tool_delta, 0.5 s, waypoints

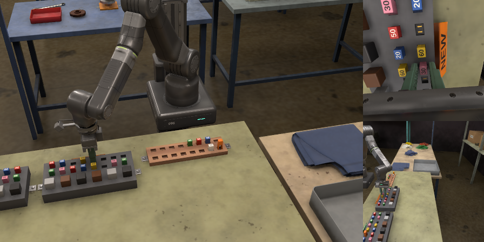R -305 916 1020, 1 100 1, -22 -1 97, 21. Base. Camera 971, 0 60 80, 100 0 0

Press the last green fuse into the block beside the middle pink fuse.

R492500479500500500499 B500500500
